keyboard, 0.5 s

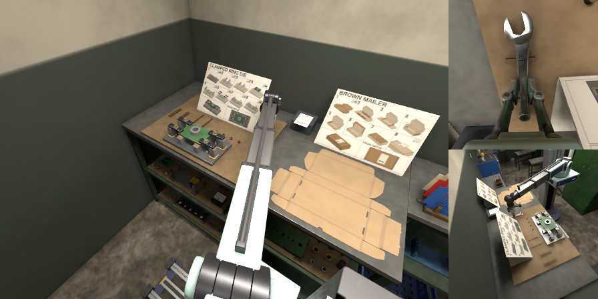R 226 758 904, 0 100 0, -81 0 59, 17. Base. Camera 792, 0 70 72, 100 0 0

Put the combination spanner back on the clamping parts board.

> z19
